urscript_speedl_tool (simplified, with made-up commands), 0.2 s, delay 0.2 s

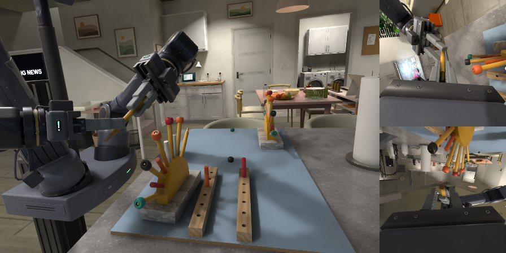R -158 101 460, 81 15 57, -59 18 79, 29. L -120 77 494, -46 56 -69, 40 82 40, 11. Base. Camera 361, -2 25 97, 100 7 0

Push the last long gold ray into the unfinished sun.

right: speedl(in_tool([-0.016, 0.000, -0.033, 0.00, 0.00, 0.00]), a=5)
right: rq_move(184)
left: speedl(in_tool([-0.009, 0.001, -0.044, 0.00, 0.00, 0.00]), a=5)
left: rq_move(255)
set_base([0.000, 0.000, 0.00])
